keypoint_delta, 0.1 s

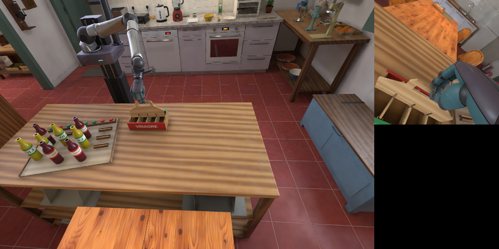R -328 659 916, 3 99 -13, -8 -13 -99, 0, tips 15 41 124, 24 54 125, 6 54 125, -10 43 56, -22 42 51. Base. Camera 860, -5 69 72, 100 7 0

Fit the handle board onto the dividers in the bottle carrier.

R498503500t508546467i493473484m498476484r500499500l500500500 B500500500
